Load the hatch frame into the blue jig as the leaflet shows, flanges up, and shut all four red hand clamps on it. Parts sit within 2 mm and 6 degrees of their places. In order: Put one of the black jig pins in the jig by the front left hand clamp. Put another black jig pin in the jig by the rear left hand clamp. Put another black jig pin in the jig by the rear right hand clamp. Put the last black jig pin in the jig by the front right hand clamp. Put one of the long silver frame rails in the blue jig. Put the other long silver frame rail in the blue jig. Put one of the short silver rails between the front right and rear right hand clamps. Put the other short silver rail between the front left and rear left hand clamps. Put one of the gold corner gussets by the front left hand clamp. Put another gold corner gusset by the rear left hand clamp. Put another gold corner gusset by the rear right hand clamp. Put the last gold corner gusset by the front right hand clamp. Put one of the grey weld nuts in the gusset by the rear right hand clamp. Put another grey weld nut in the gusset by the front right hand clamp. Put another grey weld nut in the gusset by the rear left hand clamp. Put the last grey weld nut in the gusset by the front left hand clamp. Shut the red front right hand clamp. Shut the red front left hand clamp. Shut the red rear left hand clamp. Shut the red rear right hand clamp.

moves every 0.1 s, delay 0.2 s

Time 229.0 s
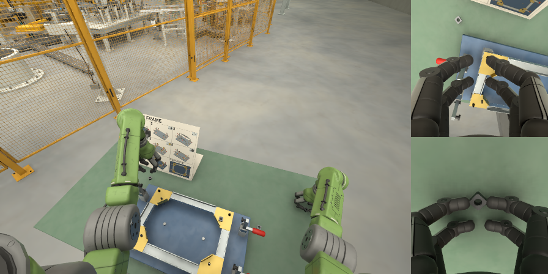C544 R621701336500600500408500539019t518481630i518516630m482514630r482485630e577624275 L440647356500600500599500489017t518517646i518483646m482484646r482517646e448604282

R467465496500484500500r500501500e480503487 Le500499501
R456461493500477500500
R450461492500472500500
R446464491499468501500
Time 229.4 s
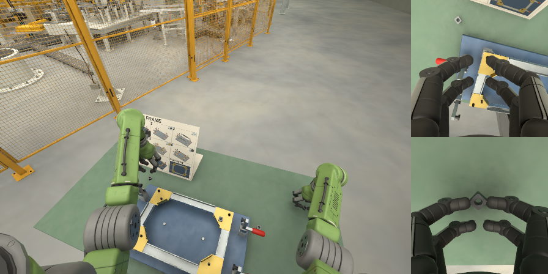C544 R616694336500600500405500531019t518482630i518516630m482512629r482487629e571625270 L440647356500600499599500489017t518517646i518483646m482484646r482517646e447603282

R445467491499467501500
R443471489499469501500
R441473488499472501500
R440474486499480501500
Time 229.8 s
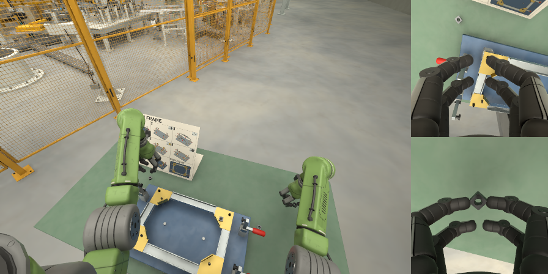C544 R596678333501600501400501491019t518482630i518516631m482512629r482487629e561624262 L440647356500600499599500489017t518517646i518483646m482484646r482517646e448603282

R439474484499488501500
R440475480499494502500
R441475477
R443476472
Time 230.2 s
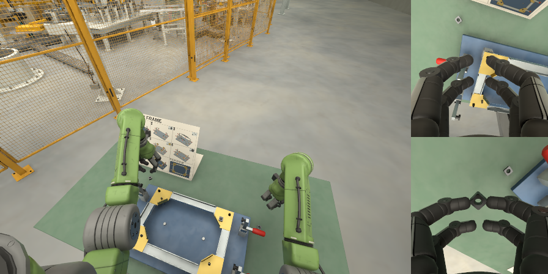C544 R569666327502600501409502458019t518482630i518516631m482511629r482487629e553621253 L440647357500600499599500489017t518517646i518483646m482484646r482517646e448603282

R445479467499500501500
R446487461
R447495458
R448505457
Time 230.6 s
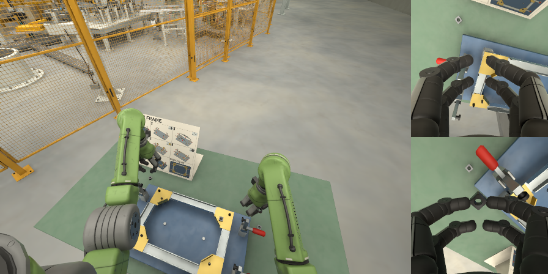C544 R549657318501600501410501456019t518482630i518516631m482511629r482487629e550614241 L440647357500600499599500489017t518517646i518483646m482484646r482517646e448603283

R449513457
R450521458
R452525461
R457528465
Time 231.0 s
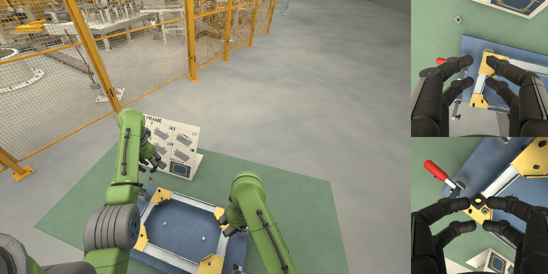C544 R525657300501600501410502456019t518482630i518516631m482511629r482487629e554613231 L440647357500600499599500489017t518517646i518483646m482484646r482517646e448603283

R464530471
R473530478
R481528484
R490522491
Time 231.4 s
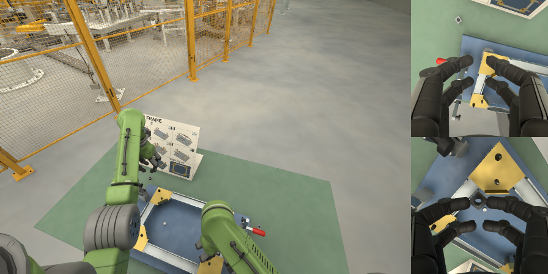C544 R507668286501600501410501456019t518482630i518516631m482511629r482487629e559616230 L440647357500600500599500489017t518517646i518483646m482484646r482517646e448603283

R496515495
R499508498
hold
hold
